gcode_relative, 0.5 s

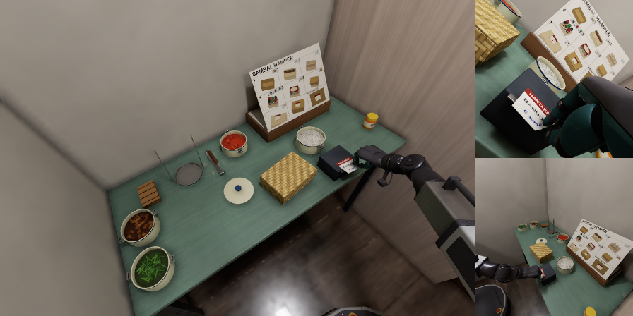R 544 -517 91, 24 -20 -95, 93 -23 29, 0, tips 15 43 121, 23 54 121, 5 53 123, -8 28 64, -17 31 56. Base. Camera 476 166 847, 49 -40 -77, -72 -69 -11

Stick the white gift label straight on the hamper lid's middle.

G91 G1 X2.0 Y-0.2 Z4.3 A0.3 B0.8 C0.0 S0.0
